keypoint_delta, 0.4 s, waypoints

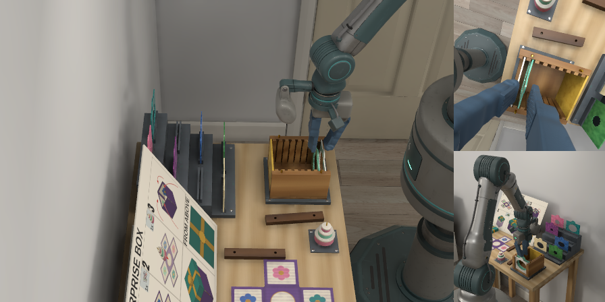R 229 1192 1177, -3 100 0, -100 -3 0, 18. Camera 2122, 2 72 69, 100 -2 0

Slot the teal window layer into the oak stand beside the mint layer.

R377445522468502500469491500
